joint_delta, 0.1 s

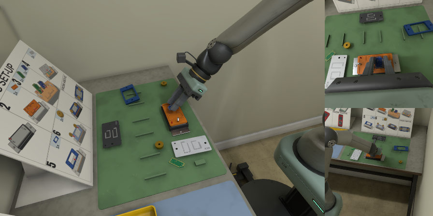R joints 80 12 40 128 62 22 83, 456 -255 54, 66 0 -75, 0 -100 0, 25. Torso joints 402. Camera 596 238 498, -15 -73 -67, -97 26 -6

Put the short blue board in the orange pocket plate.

R502508502503510491484496
